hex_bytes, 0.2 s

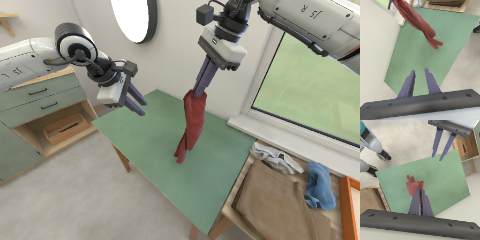R 57 209 380, -29 94 15, -36 -25 90, 5. L -142 286 396, 24 88 41, -7 43 -90, 32. Base. Head 0 41. Camera 629, 0 66 75, 100 0 0

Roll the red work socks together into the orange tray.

800800800800800800FFF8BB7BB8468F28EAB34BF6800800800800800
